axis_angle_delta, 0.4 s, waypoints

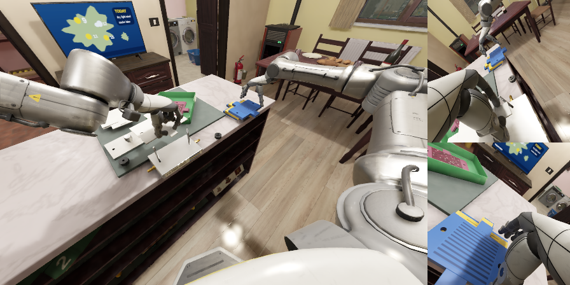R 731 -446 68, 1 1 -100, 91 40 1, 104, tips 8 -12 132, 25 114 134, 6 114 135, -11 115 130. L 510 -5 156, 5 0 -100, -53 85 -3, 10, tips 17 -33 123, 18 -69 124, 7 -49 67, -11 -46 61. Base. Head -19 46. Camera 132 -28 466, 66 -22 -72, -32 -95 0

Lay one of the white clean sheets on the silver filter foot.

right position: 0.0 0.0 0.0; thumb: 0.0 0.0 0.0; index: 0.0 -0.1 0.0; middle: 0.1 0.0 0.0
left position: -3.5 -1.8 -2.1; rotation: -0.05 0.03 -1.00 7.9; gripper: 0.0; thumb: 0.1 -1.6 -0.6; index: 0.3 1.5 -0.7; middle: 0.0 0.0 0.0; ring: 0.0 0.0 0.1
base: 0.0 0.0 0.0
head: 0.1 0.0
